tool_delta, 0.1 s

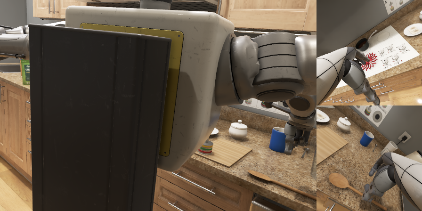R 456 304 760, 0 100 0, 63 0 78, 15, tips 16 28 122, 18 72 124, 7 47 80, -11 44 71. L -223 147 1146, 0 100 0, -46 0 -89, 104, tips 9 10 133, 25 -112 135, 6 -113 135, -11 -113 131. Base. Camera 424, 3 25 97, 99 -10 0

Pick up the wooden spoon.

R485499544500499502496t500503499i500495498m500500499r500500499 L500499500 B500500500
